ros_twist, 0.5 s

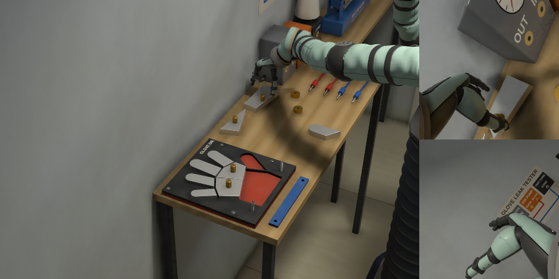R 480 -74 482, 59 79 17, 81 -59 -5, 81, tips 13 -10 103, 18 89 104, 3 89 105. L 634 -31 49, 6 22 -97, -96 27 1, 45, tips 13 0 105, 13 -79 105, 5 -36 62. Base. Camera -44 1471 1096, 40 -69 -60, -87 -49 -2

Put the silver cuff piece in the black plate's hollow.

right_twist: {linear: {x: 0.000, y: -0.001, z: 0.000}, angular: {x: 0.00, y: 0.00, z: 0.00}}
right_gripper: {position: 0.081}
right_thumb: {thumb_x: 0.000, thumb_y: 0.000, thumb_z: 0.000}
right_index: {index_x: 0.000, index_y: 0.000, index_z: 0.000}
right_middle: {middle_x: 0.000, middle_y: 0.000, middle_z: 0.000}
left_twist: {linear: {x: -0.001, y: 0.000, z: -0.055}, angular: {x: 0.00, y: 0.00, z: 0.00}}
left_gripper: {position: 0.045}
left_thumb: {thumb_x: 0.000, thumb_y: 0.000, thumb_z: 0.000}
left_index: {index_x: 0.000, index_y: 0.000, index_z: 0.000}
left_middle: {middle_x: 0.000, middle_y: 0.000, middle_z: 0.000}
cmd_vel: {linear: {x: 0.000, y: 0.000}, angular: {z: 0.000}}
